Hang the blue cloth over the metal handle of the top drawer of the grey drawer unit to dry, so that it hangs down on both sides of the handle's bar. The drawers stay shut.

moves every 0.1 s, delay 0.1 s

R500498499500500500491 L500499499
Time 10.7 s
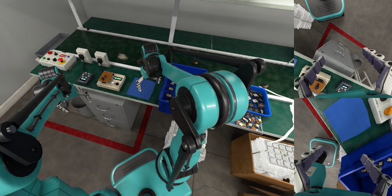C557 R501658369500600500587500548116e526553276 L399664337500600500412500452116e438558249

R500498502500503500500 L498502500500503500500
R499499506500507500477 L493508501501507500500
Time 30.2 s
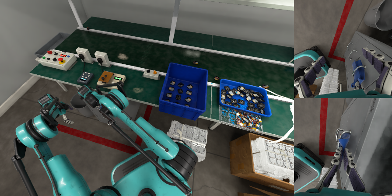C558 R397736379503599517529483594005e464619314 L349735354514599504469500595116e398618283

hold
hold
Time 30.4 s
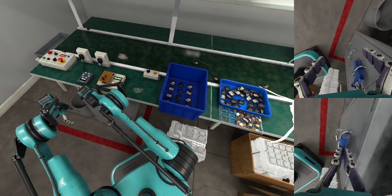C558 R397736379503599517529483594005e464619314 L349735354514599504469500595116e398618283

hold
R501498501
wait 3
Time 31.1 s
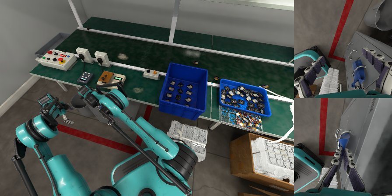C558 R397736380503599516529483594005e464619314 L349735354514599504469500595116e398618283

R496504479490500506500
R494507475490500506500
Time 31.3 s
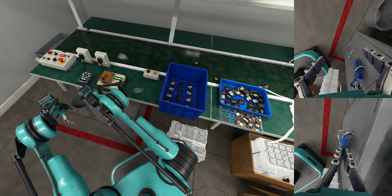C558 R396736377500599512529489595005e464619315 L349735354514599504469500595116e398618283

R493512473492500506500
R493516474494500506500
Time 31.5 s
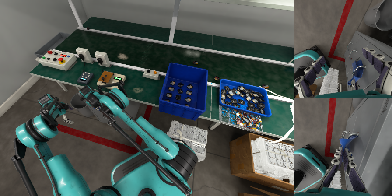C558 R395738373497600506529495595005e464618315 L349735354514599504469500595116e398618283

R494520478497500505500
R495521482
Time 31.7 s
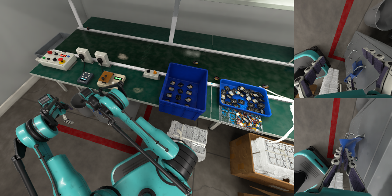C558 R394741368493600503529499596005e464619314 L349735354514599504469500595116e398618283

R496520486500500502500
R498516490500500502500
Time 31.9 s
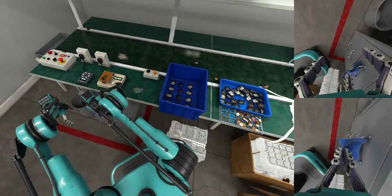C558 R393744366492600503529500596005e463621314 L349735354514599504469500595116e398618283

R500510495
R501504498
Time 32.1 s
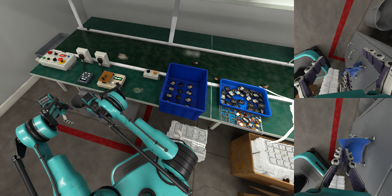C558 R392748364491600503529500596005e462623313 L349735354514599504469500595116e398618284

hold
hold
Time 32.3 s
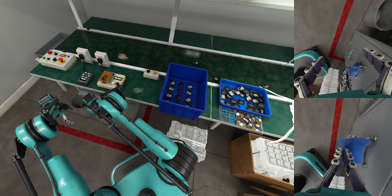C558 R392749364490599503529500596005e462623314 L349735354514599504469500595116e398618283

hold
R500498497500500500520
R499498495500500500540
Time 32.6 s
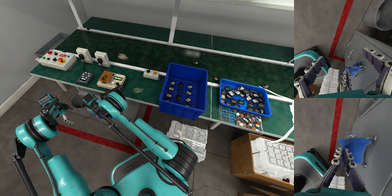C558 R392749364490599503529500596005e462624314 L349735354514599504469500595116e398618283

R498498491
R498498490
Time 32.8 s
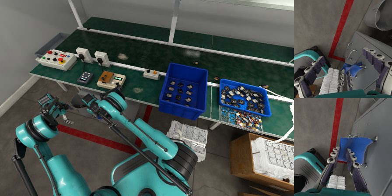C558 R392749363490599503529500596022e462623313 L349735354514599504469500595116e398618283

R498498491
R499497493500500500503
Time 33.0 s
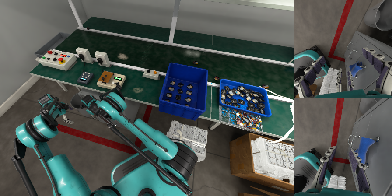C558 R391749361490599503529500596045e461623313 L349735354514599504469500595116e398618284

R499493494
R498487493500500500507
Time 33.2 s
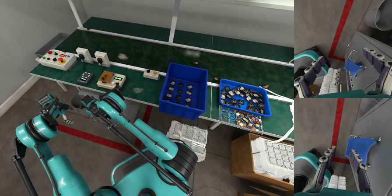C558 R391749360490599503529500596048e461622312 L349735354514599504469500595116e398618284

R498479491
R498472490500500501509
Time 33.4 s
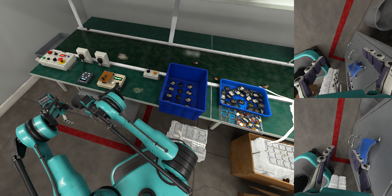C558 R391747359490599503529500596055e461621311 L349735354514599504469500595116e398618283

R498464489
R497458488500500500510
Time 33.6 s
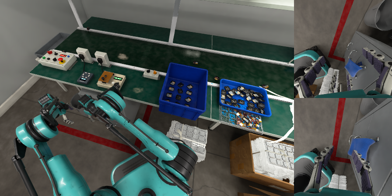C558 R390742357490599503530500596064e461617310 L349735354514599504469500595116e398618284

R497455488
R497455489500500500507
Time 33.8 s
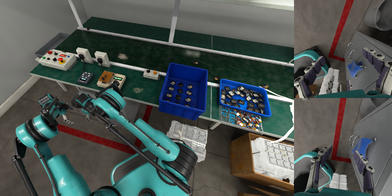C558 R390735355490599503529500596074e462611308 L349735354514599504469500595116e398618284

R498459491
R499465493
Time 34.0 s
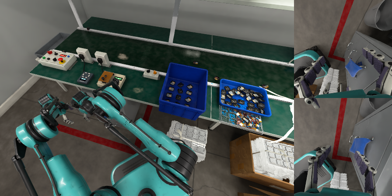C558 R389727353490599503529500596080e463605306 L349735354514599504469500595116e398618284

R500477495
R500488498
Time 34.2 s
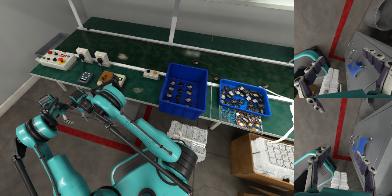C557 R389722352490599503530500596080e465601305 L349735354514599504469500595116e398618284

R500495499
hold
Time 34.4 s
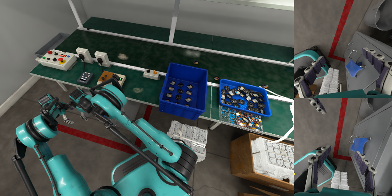C557 R388720352490599503530500596080e465599304 L349735354514599504469500595116e398618284

hold
hold
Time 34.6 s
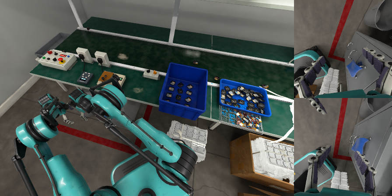C558 R388720352490599503530500596080e465599304 L349735354514599504469500595116e398618284

hold
hold
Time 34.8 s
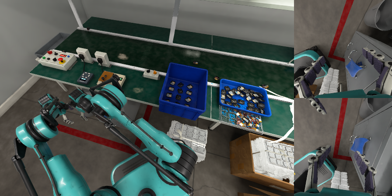C558 R388720352490599503530500596080e465599304 L349735354514599504469500595116e398618284

hold
hold
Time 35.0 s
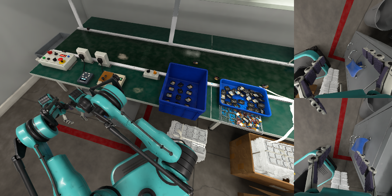C558 R388720352490599503530500596080e465599304 L349735354514599504469500595116e398618284

hold
hold
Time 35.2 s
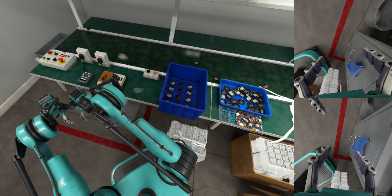C558 R388720352490599503530500596080e465599304 L349735354514599504469500595116e398618284

hold
hold
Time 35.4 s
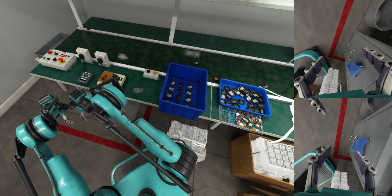C558 R388720352490599503530500596080e465599304 L349735354514599504469500595116e398618284

hold
hold
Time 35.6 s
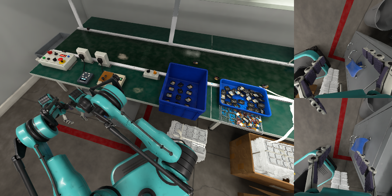C558 R388720352490599503530500596080e465599304 L349735354514599504469500595116e398618284

hold
hold
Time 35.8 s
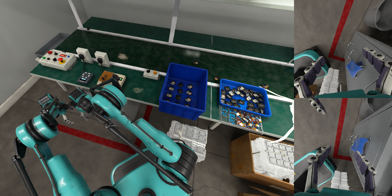C558 R388720352490599503530500596080e465599304 L349735354514599504469500595116e398618284

hold
hold
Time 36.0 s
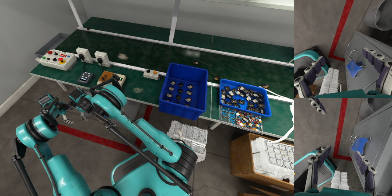C558 R388720352490599503530500596080e465599304 L349735354514599504469500595116e398618284

done
